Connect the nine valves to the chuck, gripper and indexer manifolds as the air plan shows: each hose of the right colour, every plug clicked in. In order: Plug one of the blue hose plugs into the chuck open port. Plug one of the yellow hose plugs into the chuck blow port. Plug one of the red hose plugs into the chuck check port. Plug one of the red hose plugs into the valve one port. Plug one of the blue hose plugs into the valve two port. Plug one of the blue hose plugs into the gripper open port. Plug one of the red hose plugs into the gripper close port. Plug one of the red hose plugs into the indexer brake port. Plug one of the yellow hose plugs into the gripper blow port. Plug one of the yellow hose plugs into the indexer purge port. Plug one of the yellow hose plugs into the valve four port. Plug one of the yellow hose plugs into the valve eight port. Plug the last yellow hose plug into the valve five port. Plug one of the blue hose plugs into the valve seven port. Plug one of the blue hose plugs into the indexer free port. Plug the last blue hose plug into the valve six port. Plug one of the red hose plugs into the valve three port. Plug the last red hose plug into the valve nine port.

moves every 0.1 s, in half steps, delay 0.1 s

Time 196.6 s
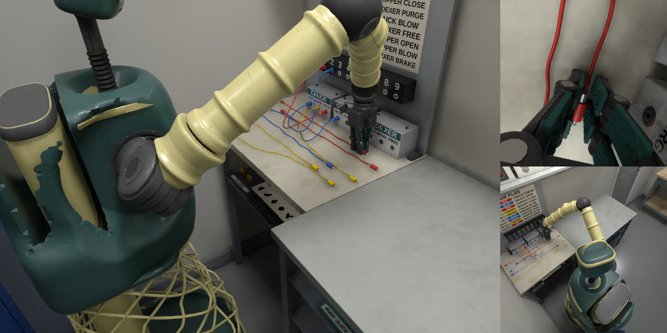C534 R582673528500600500588500548012e547541441

R499470503500494500500e498490486
R496448506500478500500e498488473
R492436509500460500500e498488469
R487430519500440500500e502494472
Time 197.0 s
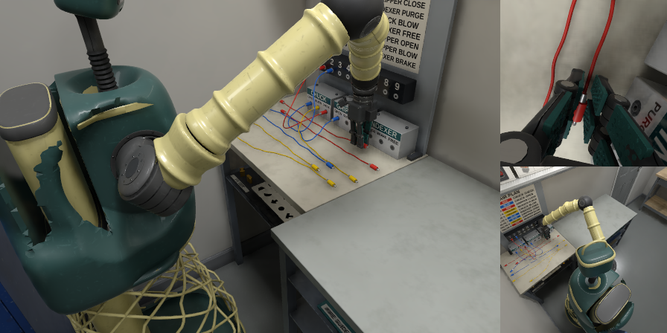C534 R581663529500600500579500562012e547538436

R478434530498424501500e506502479
R472448543498418501500e509512495
R466464551498418501500e511518507
R463484556500418500500e514526518
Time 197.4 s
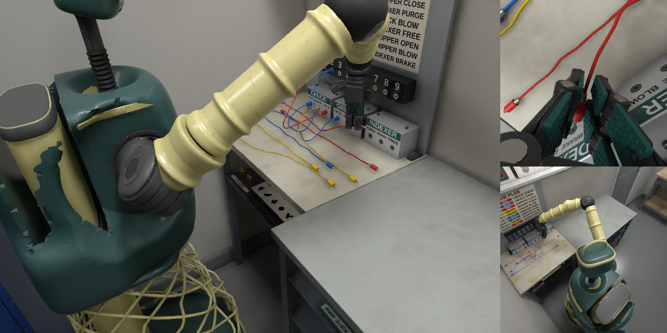C534 R576652538501600499531500595012e548540434

R462500558500418500500e517532528
R460524559501418502500e520542538
R461540557500422500500e520548542
R471552547500438500500e517550541
